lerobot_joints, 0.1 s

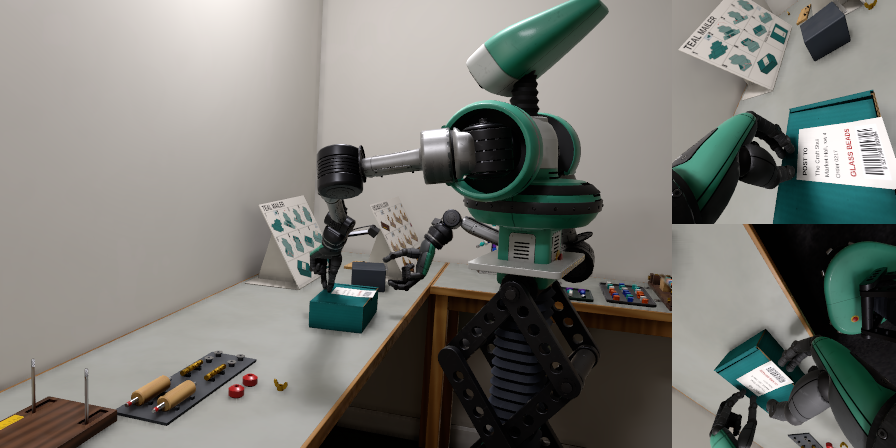R joints -24 11 -3 136 23 -74 159, 379 -148 933, 81 52 -27, -23 -14 -96, 50, tips 15 15 124, 24 79 125, 6 79 125, -10 40 66, -21 39 60. L joints 82 19 -111 83 54 -32 44, 516 -52 888, 3 -1 -100, -74 67 -3, 14, tips 11 -30 126, 24 -59 126, 6 -60 126, -10 -40 66, -21 -39 60. Torso joints 355. Base. Camera -356 1412 1292, 50 -85 -14, -86 -51 5
{"right_j1.pos": -23.9, "right_j2.pos": 11.5, "right_j3.pos": -3.1, "right_j4.pos": 135.7, "right_j5.pos": 23.1, "right_j6.pos": -73.8, "right_j7.pos": 158.9, "right_grip.pos": 52, "right_thumb_x.pos": 15.1, "right_thumb_y.pos": 14.5, "right_thumb_z.pos": 124.3, "right_index_x.pos": 23.7, "right_index_y.pos": 79.0, "right_index_z.pos": 124.9, "right_middle_x.pos": 6.1, "right_middle_y.pos": 79.5, "right_middle_z.pos": 125.3, "right_ring_x.pos": -9.6, "right_ring_y.pos": 40.0, "right_ring_z.pos": 65.7, "right_little_x.pos": -21.0, "right_little_y.pos": 39.0, "right_little_z.pos": 59.6, "left_j1.pos": 82.4, "left_j2.pos": 19.3, "left_j3.pos": -111.3, "left_j4.pos": 82.7, "left_j5.pos": 54.4, "left_j6.pos": -32.2, "left_j7.pos": 44.2, "left_grip.pos": 15, "left_thumb_x.pos": 10.6, "left_thumb_y.pos": -30.2, "left_thumb_z.pos": 125.8, "left_index_x.pos": 24.1, "left_index_y.pos": -58.9, "left_index_z.pos": 125.6, "left_middle_x.pos": 6.2, "left_middle_y.pos": -59.7, "left_middle_z.pos": 126.0, "left_ring_x.pos": -9.9, "left_ring_y.pos": -40.2, "left_ring_z.pos": 66.1, "left_little_x.pos": -21.3, "left_little_y.pos": -39.0, "left_little_z.pos": 60.0, "t1.pos": 355.3, "forward.pos": 0.0, "left.pos": 0.0, "turn_left.pos": 0.0}

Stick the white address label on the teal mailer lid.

{"right_j1.pos": -24.1, "right_j2.pos": 11.5, "right_j3.pos": -3.1, "right_j4.pos": 135.8, "right_j5.pos": 23.1, "right_j6.pos": -73.7, "right_j7.pos": 158.8, "right_grip.pos": 52, "right_thumb_x.pos": 15.3, "right_thumb_y.pos": 15.5, "right_thumb_z.pos": 124.0, "right_index_x.pos": 23.4, "right_index_y.pos": 79.8, "right_index_z.pos": 124.7, "right_middle_x.pos": 6.1, "right_middle_y.pos": 79.0, "right_middle_z.pos": 124.9, "right_ring_x.pos": -9.7, "right_ring_y.pos": 40.1, "right_ring_z.pos": 65.4, "right_little_x.pos": -20.7, "right_little_y.pos": 39.0, "right_little_z.pos": 59.6, "left_j1.pos": 82.4, "left_j2.pos": 20.4, "left_j3.pos": -110.4, "left_j4.pos": 86.6, "left_j5.pos": 51.2, "left_j6.pos": -34.8, "left_j7.pos": 47.5, "left_grip.pos": 13, "left_thumb_x.pos": 13.6, "left_thumb_y.pos": -32.2, "left_thumb_z.pos": 124.8, "left_index_x.pos": 23.7, "left_index_y.pos": -58.2, "left_index_z.pos": 126.0, "left_middle_x.pos": 6.3, "left_middle_y.pos": -59.2, "left_middle_z.pos": 125.7, "left_ring_x.pos": -10.1, "left_ring_y.pos": -40.2, "left_ring_z.pos": 66.5, "left_little_x.pos": -21.3, "left_little_y.pos": -38.4, "left_little_z.pos": 59.4, "t1.pos": 355.5, "forward.pos": 0.2, "left.pos": 0.0, "turn_left.pos": 0.0}
